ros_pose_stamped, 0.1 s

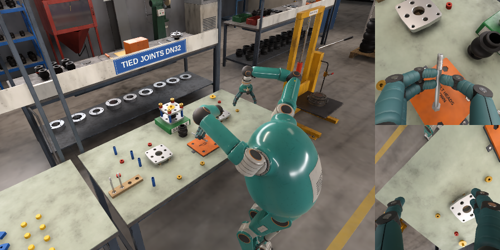R 368 -410 213, 0 -1 -100, 78 62 -1, 126, tips 0 -75 146, 12 74 147, -12 74 147. L 524 -30 100, 46 31 -83, 56 -83 1, 3, tips 0 12 129, 12 -8 130, -12 -8 131. Base. Camera -225 1057 1111, 49 -66 -57, -82 -57 -5
right_pose: {position: {x: 0.3681, y: -0.4095, z: 0.2127}, orientation: {x: 0.435, y: 0.900, z: -0.004, w: 0.000}}
right_gripper: {position: 0.1261}
right_thumb: {thumb_x: 0.0000, thumb_y: -0.0749, thumb_z: 0.1456}
right_index: {index_x: 0.0115, index_y: 0.0737, index_z: 0.1467}
right_middle: {middle_x: -0.0115, middle_y: 0.0737, middle_z: 0.1467}
left_pose: {position: {x: 0.5241, y: -0.0302, z: 0.0999}, orientation: {x: -0.914, y: -0.284, z: -0.279, w: 0.080}}
left_gripper: {position: 0.0031}
left_thumb: {thumb_x: 0.0000, thumb_y: 0.0121, thumb_z: 0.1292}
left_index: {index_x: 0.0115, index_y: -0.0080, index_z: 0.1300}
left_middle: {middle_x: -0.0115, middle_y: -0.0082, middle_z: 0.1305}
base: {forward: 0.0000, left: 0.0000, turn_left: 0.000}

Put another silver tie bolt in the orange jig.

right_pose: {position: {x: 0.3681, y: -0.4096, z: 0.2128}, orientation: {x: 0.435, y: 0.900, z: -0.004, w: 0.000}}
right_index: {index_x: 0.0115, index_y: 0.0736, index_z: 0.1468}
right_middle: {middle_x: -0.0115, middle_y: 0.0736, middle_z: 0.1468}
left_pose: {position: {x: 0.5471, y: -0.0373, z: 0.1020}, orientation: {x: -0.903, y: -0.222, z: -0.361, w: 0.079}}
left_gripper: {position: 0.0000}
left_thumb: {thumb_x: 0.0000, thumb_y: 0.0061, thumb_z: 0.1255}
left_index: {index_x: 0.0115, index_y: -0.0047, index_z: 0.1280}
left_middle: {middle_x: -0.0115, middle_y: -0.0039, middle_z: 0.1275}
base: {forward: 0.0001, left: 0.0001, turn_left: 0.000}
